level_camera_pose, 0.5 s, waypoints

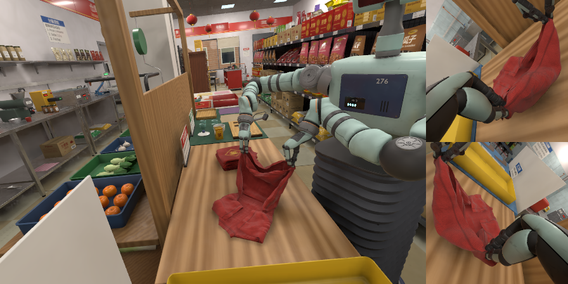R 97 359 754, -4 100 -3, -38 -5 -92, 0, tips 11 31 105, 18 38 104, 4 40 105. L 236 358 623, -4 100 -4, 93 5 37, 0, tips 12 -32 105, 17 -41 105, 2 -38 106. Base. Camera 1333, -4 37 93, 99 10 0
R524590439496600497462495408000t500500500i500500500m500500500 L559589406496600496593505537000t500500500i500500500m500500500 B500500500

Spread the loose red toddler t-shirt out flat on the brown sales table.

R530596445496600495462494408000t503522491i498488493m500494497 L565595412497600497597504525000t503478491i499513494m502506496
